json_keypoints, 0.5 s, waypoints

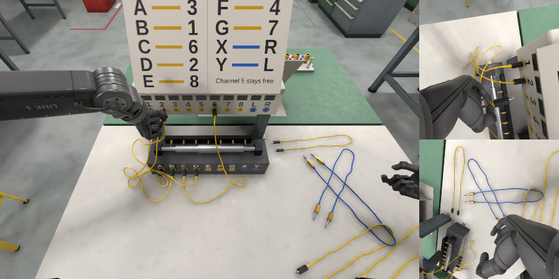R 358 -439 239, 36 92 -16, 1 -17 -99, 24, tips 13 14 90, 13 64 91, 5 37 62, -8 34 55, -18 33 50. L 510 127 256, 51 -67 -54, 23 -50 84, 0, tips 13 -30 91, 16 -43 92, 6 -38 52, -9 -36 47, -18 -35 43. Base. Head 0 53. Camera 127 -1 676, 61 0 -80, 0 -100 0
{"right": {"points": [314.6, -549.7, 257.7, 357.5, -435.6, 260.5, 357.9, -443.1, 217.5], "thumb": [13.4, 14.3, 90.2], "index": [13.4, 64.2, 91.4], "middle": [5.5, 36.9, 62.3], "ring": [-8.1, 34.2, 55.4], "little": [-17.8, 32.7, 49.8]}, "left": {"points": [448.7, 207.0, 320.6, 512.8, 122.1, 264.4, 508.1, 132.0, 247.6], "thumb": [12.9, -30.2, 91.1], "index": [16.0, -43.4, 92.2], "middle": [5.5, -37.9, 52.3], "ring": [-8.6, -36.2, 47.0], "little": [-18.3, -35.2, 42.9]}, "base": [0.0, 0.0, 0.000], "head": [-0.002, 0.919]}

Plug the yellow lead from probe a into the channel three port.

{"right": {"points": [314.7, -550.1, 257.6, 357.7, -436.0, 260.3, 358.1, -443.4, 217.3], "thumb": [13.1, 13.5, 91.0], "middle": [5.5, 36.9, 62.4], "ring": [-8.1, 34.3, 55.6], "little": [-17.1, 32.7, 49.1]}, "left": {"points": [492.1, 191.8, 263.1, 544.3, 98.0, 208.5, 543.2, 109.1, 191.9], "thumb": [15.9, -43.3, 83.8], "index": [18.9, -31.2, 83.8], "ring": [-9.0, -35.8, 46.5], "little": [-17.8, -34.4, 43.5]}}
